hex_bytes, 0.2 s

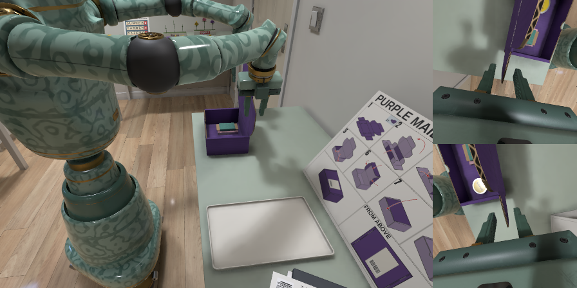R 109 325 627, -3 97 22, 100 1 9, 34. L 88 324 902, 1 98 -22, -100 -1 -8, 34. Base. Camera 505, -1 58 82, 100 1 0

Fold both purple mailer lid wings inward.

7FA7FD7FB7F87F57FEF5D8018047FF800800800F19800800800
